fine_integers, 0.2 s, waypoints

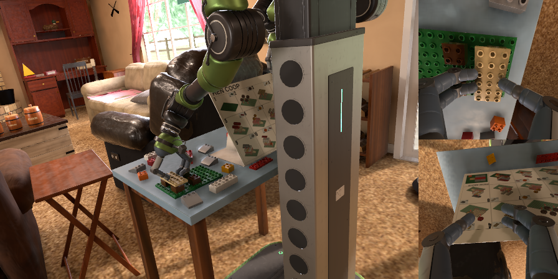R 218 -281 291, 0 0 -100, 0 100 0, 43, tips 0 -31 145, 12 29 147, -12 29 147. L 231 276 38, 0 0 -100, 6 100 0, 29, tips 0 23 129, 12 -23 131, -12 -23 131. Base. Camera -550 734 462, 74 -59 -33, -65 -75 -13
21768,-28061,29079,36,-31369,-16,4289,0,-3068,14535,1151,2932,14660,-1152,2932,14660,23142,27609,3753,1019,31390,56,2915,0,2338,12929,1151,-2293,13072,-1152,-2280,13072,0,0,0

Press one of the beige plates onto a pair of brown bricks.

21777,-28051,29076,35,-31363,-17,4337,0,-3093,14539,1152,2964,14666,-1152,2965,14666,23234,27509,3645,1016,31400,46,1452,0,1340,12437,1152,-1498,12775,-1152,-1487,12774,15,3,0
